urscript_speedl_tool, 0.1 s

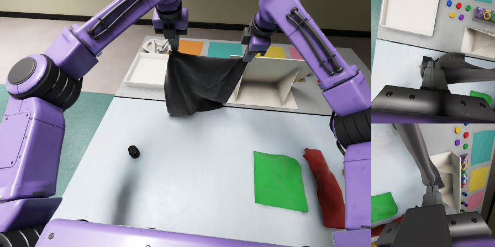R 218 333 524, 4 92 38, 10 -38 92, 2. L -38 303 551, 4 92 38, 99 0 -11, 3. Base. Head 6 54. Camera 685, 0 81 58, 100 0 0

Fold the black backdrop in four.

speedl(in_tool([0.000, -0.118, 0.036, 0.17, 0.03, 0.05]), a=5) # right
rq_move(250) # right
speedl(in_tool([-0.121, -0.002, 0.022, 0.01, -0.17, 0.00]), a=5) # left
rq_move(251) # left
set_base([0.000, 0.000, 0.00])
set_head([0.00, 0.00])
